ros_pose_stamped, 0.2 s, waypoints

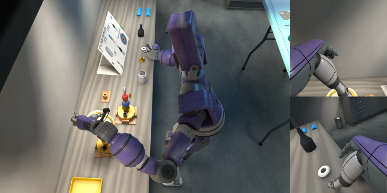R 264 -688 35, 57 -47 -67, -64 -77 0, 44, tips 15 6 124, 15 87 125, 6 43 74, -10 40 66. L 517 230 475, 7 -76 -64, -100 -9 0, 96, tips 15 12 123, 21 -106 124, 4 -106 125, -13 -107 122. Base. Camera 239 878 1522, 2 -59 -81, -100 -5 2
right_pose: {position: {x: 0.2638, y: -0.6878, z: 0.0346}, orientation: {x: 0.860, y: -0.311, z: 0.380, w: 0.137}}
right_gripper: {position: 0.0443}
right_thumb: {thumb_x: 0.0153, thumb_y: 0.0059, thumb_z: 0.1244}
right_index: {index_x: 0.0147, index_y: 0.0868, index_z: 0.1253}
right_middle: {middle_x: 0.0060, middle_y: 0.0435, middle_z: 0.0741}
right_ring: {ring_x: -0.0100, ring_y: 0.0404, ring_z: 0.0655}
left_pose: {position: {x: 0.5175, y: 0.2305, z: 0.4754}, orientation: {x: 0.669, y: -0.612, z: 0.311, w: 0.285}}
left_gripper: {position: 0.0960}
left_thumb: {thumb_x: 0.0151, thumb_y: 0.0120, thumb_z: 0.1231}
left_index: {index_x: 0.0211, index_y: -0.1057, index_z: 0.1242}
left_middle: {middle_x: 0.0040, middle_y: -0.1062, middle_z: 0.1253}
left_ring: {ring_x: -0.0125, ring_y: -0.1069, ring_z: 0.1215}
base: {forward: 0.0000, left: 0.0000, turn_left: 0.000}

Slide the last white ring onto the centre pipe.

right_pose: {position: {x: 0.2653, y: -0.6867, z: 0.0345}, orientation: {x: 0.860, y: -0.313, z: 0.379, w: 0.137}}
right_gripper: {position: 0.0442}
right_thumb: {thumb_x: 0.0144, thumb_y: 0.0064, thumb_z: 0.1243}
right_index: {index_x: 0.0147, index_y: 0.0869, index_z: 0.1253}
right_middle: {middle_x: 0.0058, middle_y: 0.0437, middle_z: 0.0739}
right_ring: {ring_x: -0.0097, ring_y: 0.0405, ring_z: 0.0648}
left_pose: {position: {x: 0.5174, y: 0.2306, z: 0.4754}, orientation: {x: 0.669, y: -0.612, z: 0.311, w: 0.285}}
base: {forward: -0.0001, left: 0.0002, turn_left: 0.000}
